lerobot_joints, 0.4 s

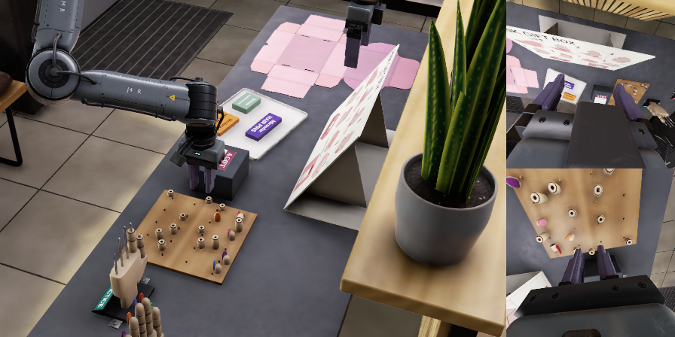R joints 5 47 -35 103 -73 -47 20, 305 -296 92, 0 1 -100, -100 0 0, 27. L joints 44 -20 -25 66 10 -114 22, 575 -54 377, 0 0 -100, 0 -100 0, 94. Torso joints 630. Base. Camera 821 -1441 1163, -25 73 -63, 94 35 3
{"right_j1.pos": 4.7, "right_j2.pos": 47.5, "right_j3.pos": -35.0, "right_j4.pos": 102.6, "right_j5.pos": -72.8, "right_j6.pos": -46.9, "right_j7.pos": 20.4, "right_grip.pos": 29, "left_j1.pos": 44.4, "left_j2.pos": -19.9, "left_j3.pos": -24.8, "left_j4.pos": 66.2, "left_j5.pos": 10.0, "left_j6.pos": -114.2, "left_j7.pos": 22.0, "left_grip.pos": 100, "t1.pos": 629.8, "forward.pos": 0.0, "left.pos": 0.0, "turn_left.pos": 0.0}

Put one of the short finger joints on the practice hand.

{"right_j1.pos": 6.0, "right_j2.pos": 42.6, "right_j3.pos": -38.0, "right_j4.pos": 99.0, "right_j5.pos": -69.8, "right_j6.pos": -50.5, "right_j7.pos": 18.6, "right_grip.pos": 29, "left_j1.pos": 44.3, "left_j2.pos": -19.9, "left_j3.pos": -24.8, "left_j4.pos": 66.2, "left_j5.pos": 10.0, "left_j6.pos": -114.1, "left_j7.pos": 22.0, "left_grip.pos": 100, "t1.pos": 629.8, "forward.pos": 0.0, "left.pos": 0.0, "turn_left.pos": 0.0}
